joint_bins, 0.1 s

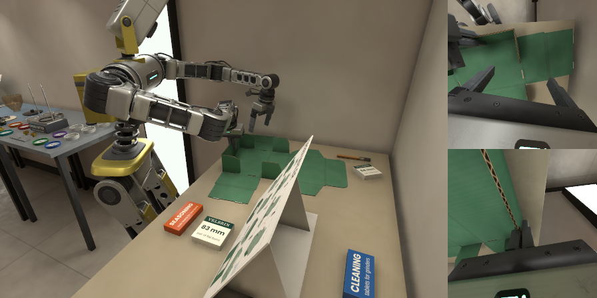R joints 67 -6 -95 80 63 -67 15, 369 176 50, 10 30 -95, -96 28 -1, 2. L joints 77 37 -83 77 82 -100 0, 487 238 124, -19 11 -98, 63 77 -4, 110. Torso joints 426. Base. Camera 419 -877 548, -8 90 -43, 100 7 -4

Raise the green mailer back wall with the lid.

128 128 128 128 128 128 128 0 128 131 130 133 123 137 107 254 128 128 128 128
